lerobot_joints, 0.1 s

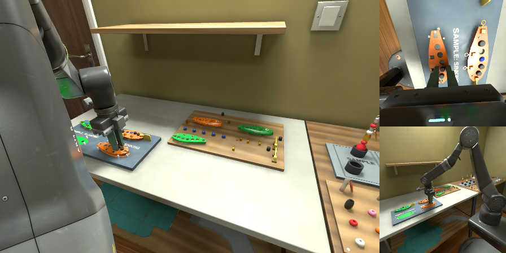R joints -47 35 87 0 58 -42, 437 310 43, 0 0 -100, 100 -1 0, 17. Torso joints 338. Base. Camera 67 -121 421, 78 34 -53, 38 -93 -3
{"j1.pos": -47.2, "j2.pos": 34.7, "j3.pos": 87.3, "j4.pos": -0.3, "j5.pos": 57.9, "j6.pos": -42.1, "grip.pos": 15, "t1.pos": 337.8, "forward.pos": 0.0, "left.pos": 0.0, "turn_left.pos": 0.0}

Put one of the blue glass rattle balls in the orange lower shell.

{"j1.pos": -47.2, "j2.pos": 34.4, "j3.pos": 87.1, "j4.pos": -0.3, "j5.pos": 58.5, "j6.pos": -42.1, "grip.pos": 15, "t1.pos": 337.8, "forward.pos": -0.1, "left.pos": 0.0, "turn_left.pos": 0.0}
